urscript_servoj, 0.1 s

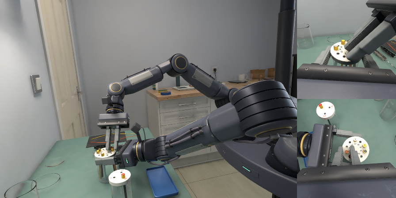R joints -11 56 -6 54 23 60 103, 667 -19 116, 17 59 -79, 96 -28 0, 18. L joints 10 66 35 91 -5 -40 130, 696 -21 88, 90 -42 -16, -42 -91 -1, 74. Torso joints 480. Camera 641 574 391, -19 -96 -19, -97 21 -8
servoj([-0.1929, 0.9706, -0.0984, 0.9390, 0.4003, 1.0437, 1.7915]) # right
rq_move(214) # right
servoj([0.1822, 1.1504, 0.6117, 1.5861, -0.0937, -0.6997, 2.2727]) # left
rq_move(82) # left
set_torso([0.480])

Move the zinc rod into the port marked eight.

servoj([-0.1969, 0.9685, -0.1006, 0.9247, 0.3988, 1.0592, 1.8014]) # right
rq_move(200) # right
servoj([0.1818, 1.1549, 0.6062, 1.5852, -0.0869, -0.6919, 2.2715]) # left
rq_move(105) # left
